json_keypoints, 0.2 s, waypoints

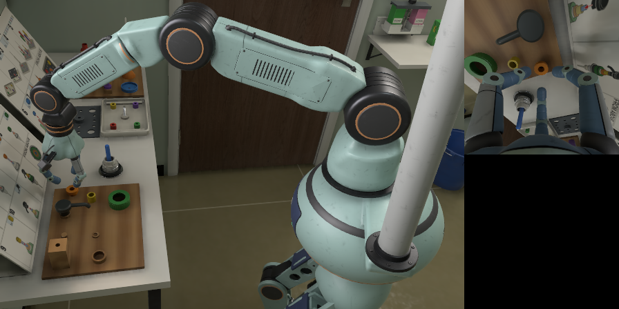R 646 38 70, 1 -1 -100, 90 -44 1, 41, tips 0 -28 146, 25 14 146, -24 14 146. Base. Camera 142 754 835, 10 -77 -63, -97 -21 10
{"arm": {"points": [645.6, 38.4, 190.2, 619.1, 50.8, 70.0, 673.5, 24.3, 70.5], "thumb": [0.0, -28.1, 146.5], "index": [24.6, 14.0, 146.1], "middle": [-24.4, 14.2, 146.4]}, "base": [0.0, 0.0, 0.000]}

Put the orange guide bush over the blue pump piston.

{"arm": {"points": [645.5, 38.4, 180.2, 618.9, 50.9, 60.0, 673.7, 24.2, 60.5], "thumb": [0.0, -28.1, 146.2], "index": [24.5, 13.9, 146.1], "middle": [-24.5, 14.4, 146.4]}}
